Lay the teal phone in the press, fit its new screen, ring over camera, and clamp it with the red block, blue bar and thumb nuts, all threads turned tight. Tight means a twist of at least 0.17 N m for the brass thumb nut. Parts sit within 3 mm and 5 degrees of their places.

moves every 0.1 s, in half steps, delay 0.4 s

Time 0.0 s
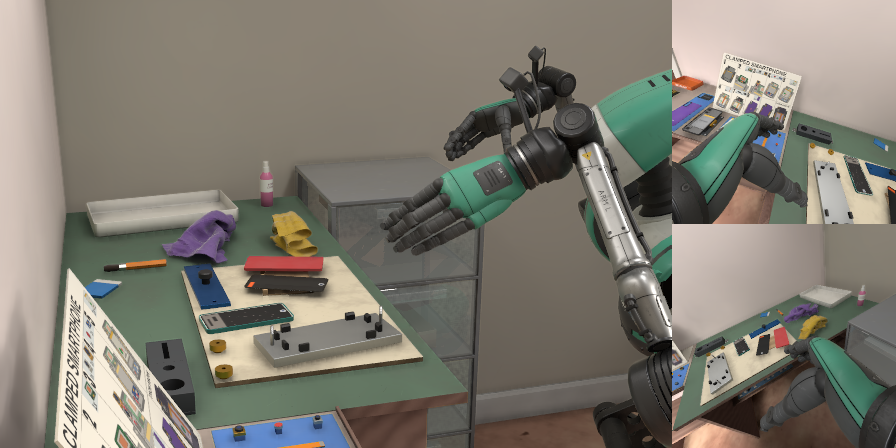C517 R569587655466563430412504547096t515488623i521606624m504606625r487607622l472604602e645631695 L530579518446565554571500570096t515512623i521394624m504394625r487393622l472396602e592607450

hold
R503492500 L503492500
R504478499e496486498 L506478500e494490506
R506462500500500503500e496472496 L507460499500500503500e497478508
R507446499e499456496 L507444499e498464510
R507442499e501446499 L506442500e490462515
R501444499e504442499 L500444500e493460515
R497454500e507450496 L499454501e505460509
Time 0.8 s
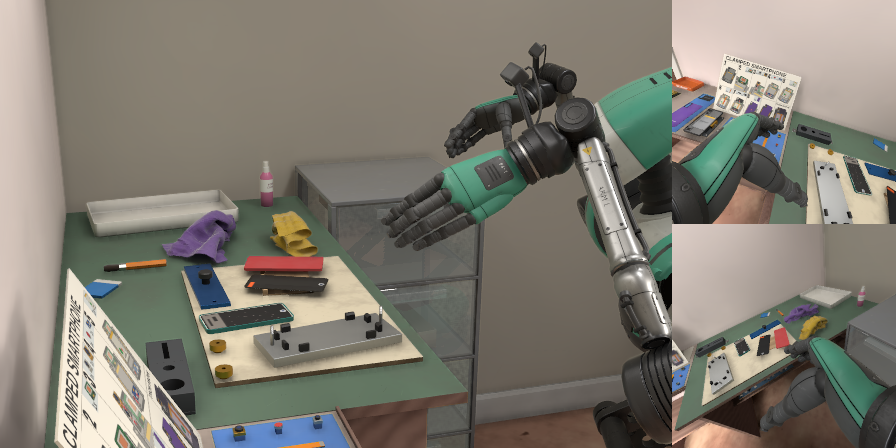C517 R569582655465562430412503547096t515488623i521606624m504606625r487607622l472604602e645627695 L530575518446564554571501570096t515512623i521394624m504394625r487393622l472396602e591604451

R499458499e507454496 L500458500e510460504
R500456500e507456496 L500458500e507462507
R500458500e507456496 L497458500e505464509
R499458501e506456494 L497458500e505464509
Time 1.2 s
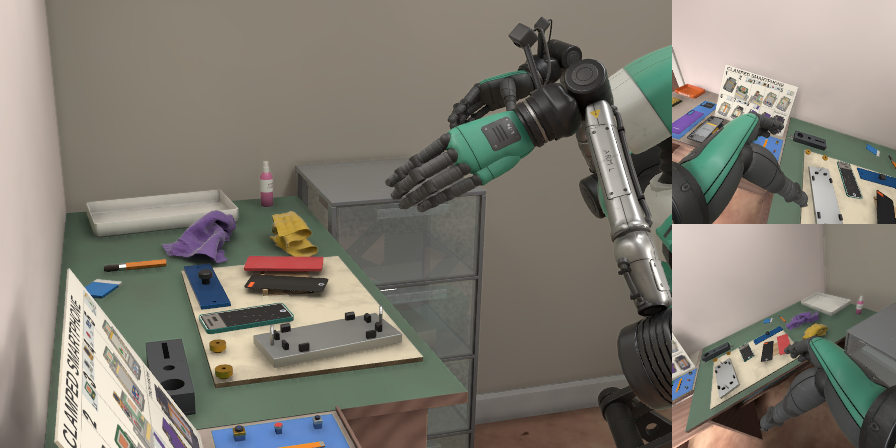C517 R570571655465562430412503547096t515488623i521606624m504606625r487607622l472604602e645616695 L531564518446564554571501570096t515512623i521394624m504394625r487393622l472396602e591596454

R497460500e504456496 L497460500e504466510
R496464501e503460494 L497466500e501474513
R494476500501500499500e502472490 L496478501500500497500e505480511
R494490500e497488491 L496492501e501494510
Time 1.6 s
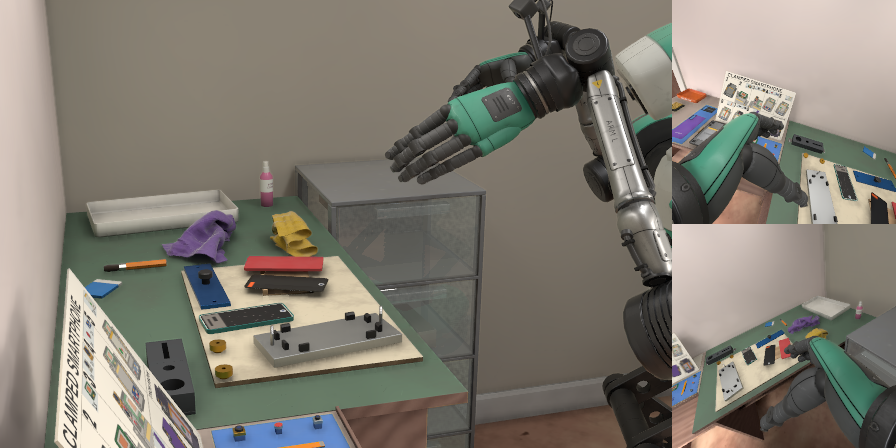C517 R570563655465562430412503547096t515488623i521606624m504606625r487607622l472604602e647607694 L531555518445564554571501570096t515512623i521394624m504394625r487393622l472396602e592588455

L496502501e498504507
R499504501499500499500
hold
hold
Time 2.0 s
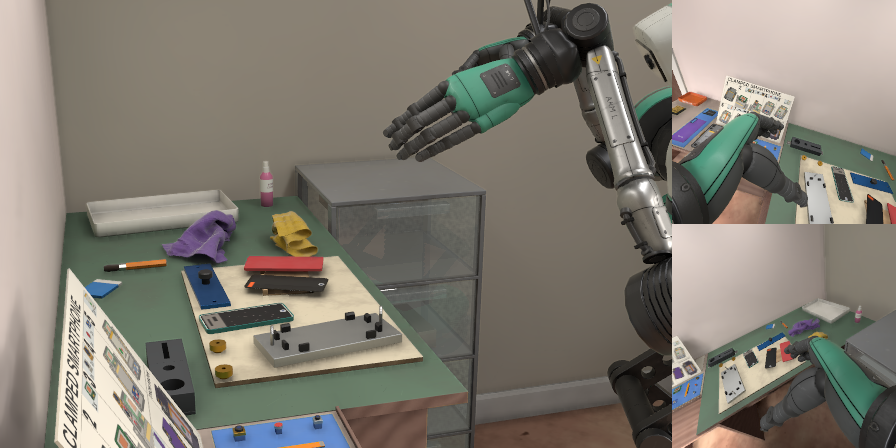C517 R569557655465563430412503547096t515488623i521606624m504606625r487607622l472604602e647601692 L530549518446565554571501570096t515512623i521394624m504394625r487393622l472396602e593584458

hold
B502501500
R501498499 B507502499
B516505498
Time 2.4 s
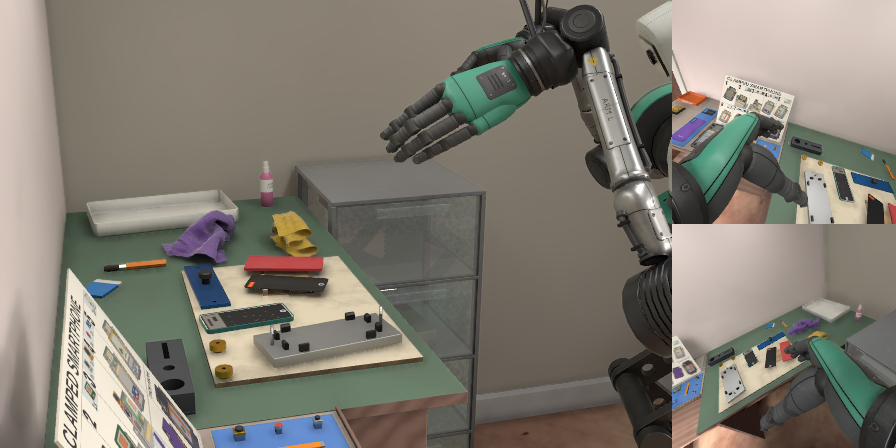C517 R569558655466563430412504547096t515488623i521606624m504606625r487607622l472604602e647602692 L529551518446565554571500570096t515512623i521394624m504394625r487393622l472396602e592585458

B525507497
B532510497
B537511496
B539512496
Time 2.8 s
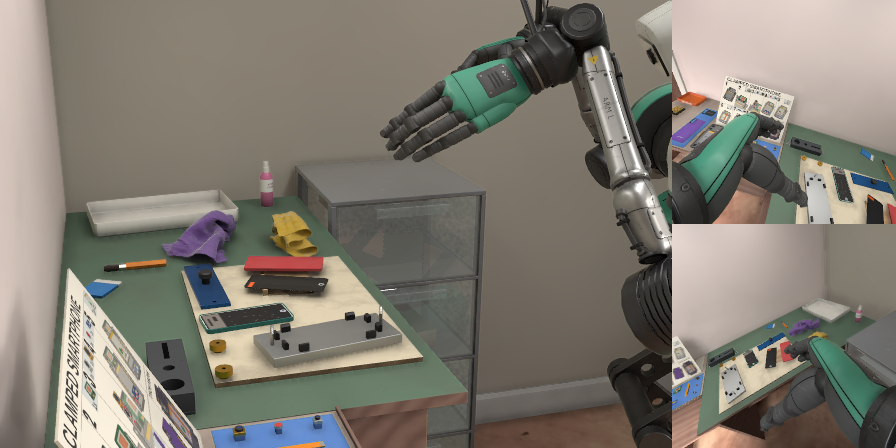C517 R568557655465563430412504547096t515488623i521606624m504606625r487607622l472604602e646602692 L528550518446565554571501570096t515512623i521394624m504394625r487393622l472396602e591585458

B538512496
B534511497
B529509497
B523507498
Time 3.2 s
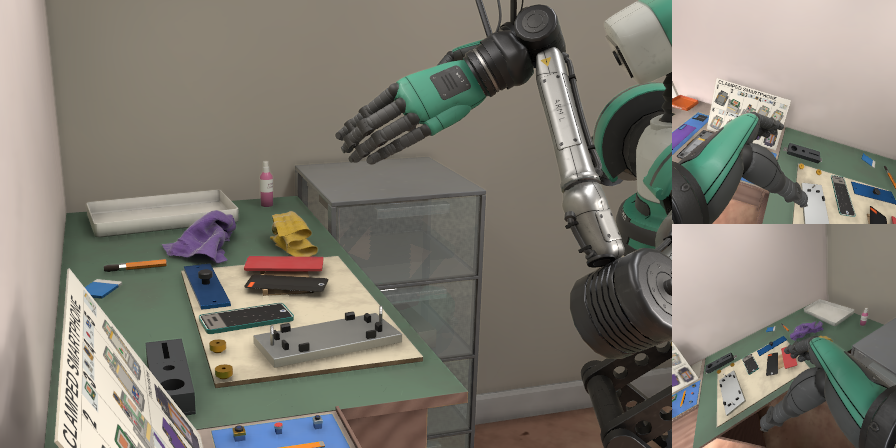C517 R555558653465563430412504548096t515488623i521606624m504606625r487607622l472604602e635602690 L513550516447565554572500569096t515512623i521394624m504394625r487393622l472396602e578585456

B514504498
hold
hold
hold
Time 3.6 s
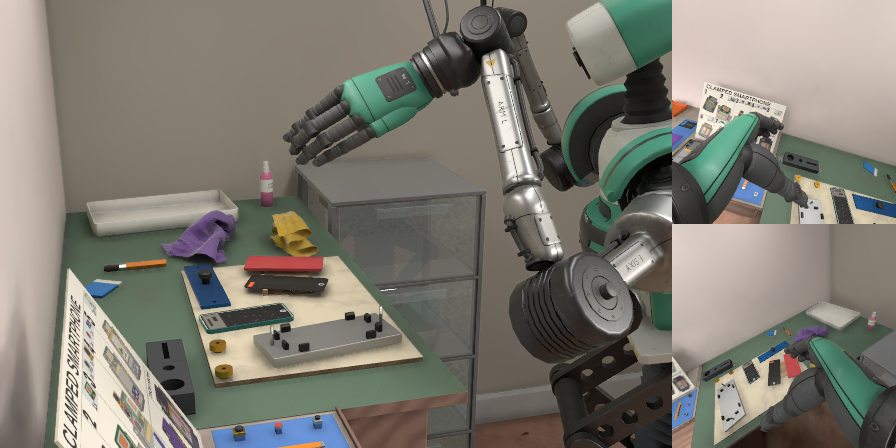C517 R540558651464563431413504549096t515488623i521606624m504606625r487607622l472604602e619601687 L498551515448565555573500569096t515512623i521394624m504394625r487393622l472396602e559585454

hold
hold
hold
hold
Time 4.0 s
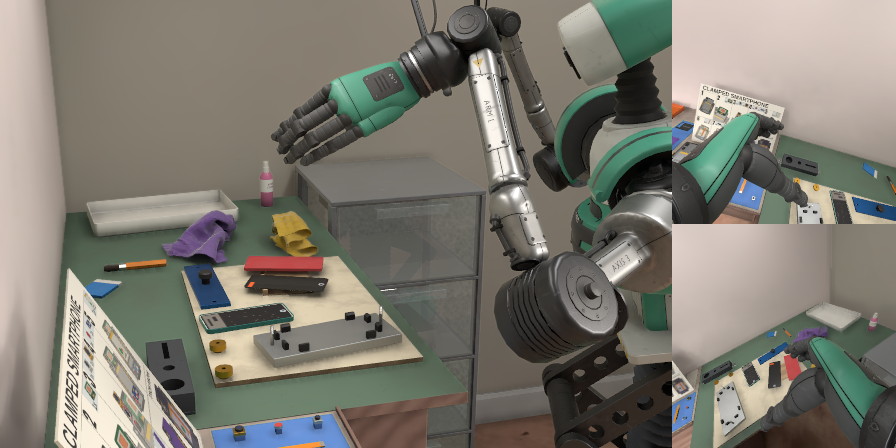C517 R540558652464563431413504549096t515488623i521606624m504606625r487607622l472604602e618601687 L497550515448565555573501569096t515512623i521394624m504394625r487393622l472396602e558585454

hold
hold
L500500500
Li501500500m501500500r500516501l500505502
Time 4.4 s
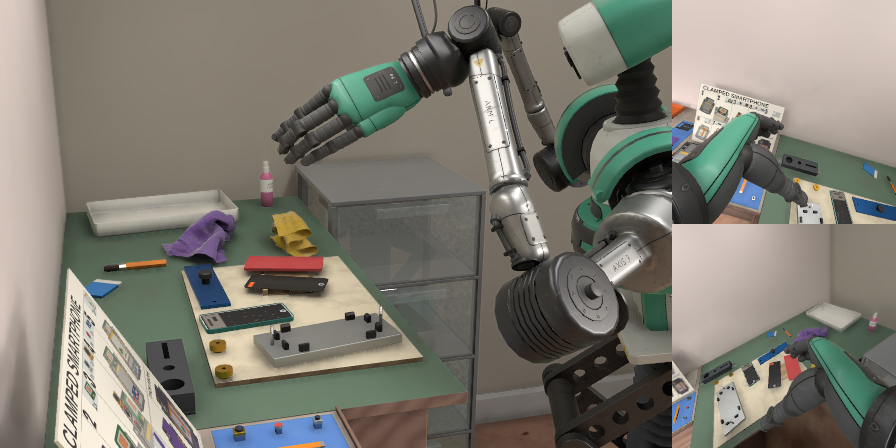C517 R539558652464563431413504549096t515488623i521606624m504606625r487607622l472604602e618601687 L497550515448565555573500569096t515512623i521394624m504394625r487393622l472396602e558585454

Li502500500r500543492l502529507
Li502500500m502500500r502562465l506558491
Lr503547448l507558463
Ll505532455
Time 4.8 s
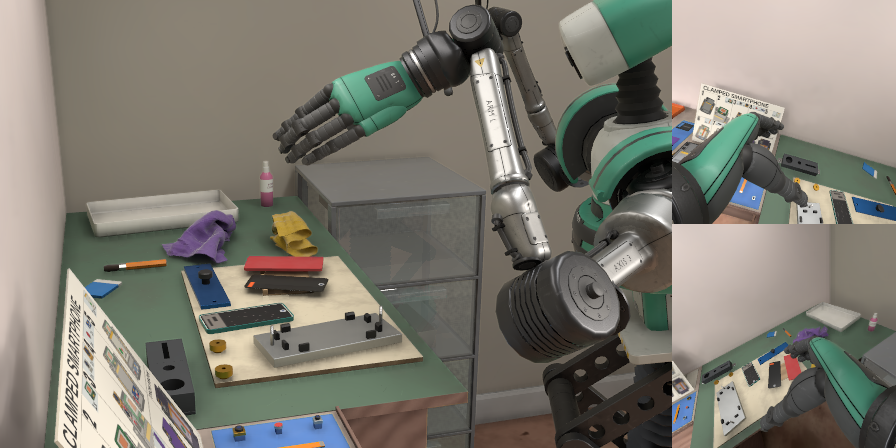C517 R540558652464563431413504549096t515488623i521606624m504606625r487607622l472604602e618601687 L497550515448565555573500569096t515512623i521394624m504394625r487397622l472397603e558585454

Ll501507470
Ll500500490
Lt500499500i500505501m500502500r500500495l500500494
L497500506499504499500t500493501i500510501m500507500
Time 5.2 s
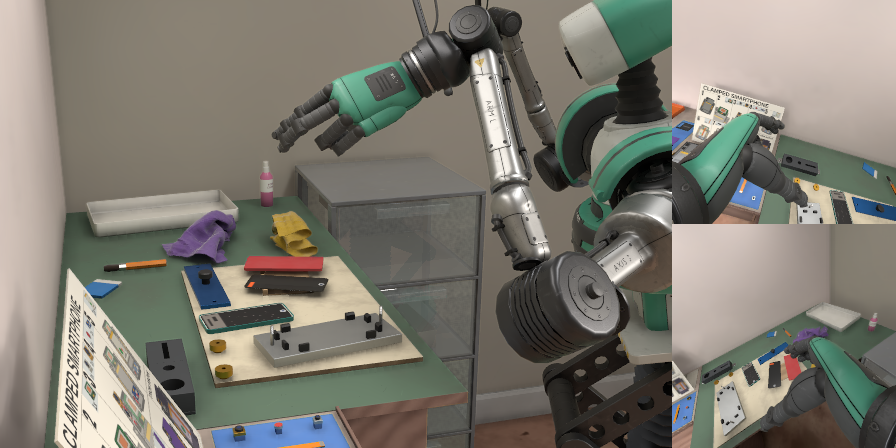C517 R540558652464563431413504549096t515488623i521606624m504606625r487607622l472604602e618601687 L497550515448565555573500569096t515512623i523394624m506394625r490459579l479461582e558585454

L493504515497512497500t500489501i501514501m500512500l500499497e500494500
R500500500 L485510528492522494500t500485501i501512500m500512500e500488497
L479516539490530493500t500488500i500504500m500512500e493492504
L475526546487536493500t500495500i500504500m500505500
